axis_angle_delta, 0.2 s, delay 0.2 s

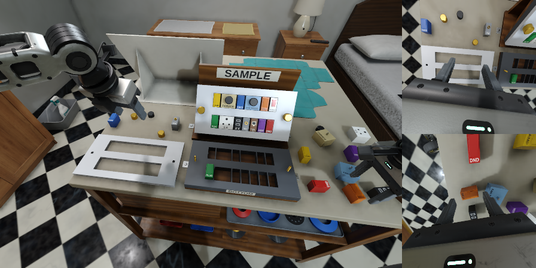R 263 -463 65, 0 0 -100, 100 -6 0, 62. L 507 127 179, 31 -14 -94, -39 -92 0, 62. Base. Head -8 48. Camera 118 -11 503, 66 -9 -75, -14 -99 0

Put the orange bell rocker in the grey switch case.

right position: 0.2 0.0 -1.7; rotation: 0.41 -0.05 -0.91 1.1
left position: 0.0 0.0 0.0
base: 0.0 0.0 0.0
